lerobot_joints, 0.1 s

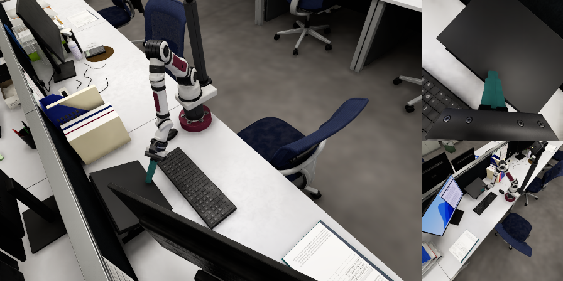R joints 52 32 134 32 -36 163, 238 -381 93, 26 -66 -71, -80 -56 22, 0. Camera 932 -444 1010, -57 32 -76, 59 80 -11
{"j1.pos": 51.8, "j2.pos": 31.8, "j3.pos": 133.9, "j4.pos": 32.1, "j5.pos": -36.3, "j6.pos": 163.2, "grip.pos": 0}

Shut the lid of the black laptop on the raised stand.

{"j1.pos": 51.4, "j2.pos": 32.9, "j3.pos": 133.2, "j4.pos": 33.5, "j5.pos": -36.7, "j6.pos": 162.7, "grip.pos": 0}
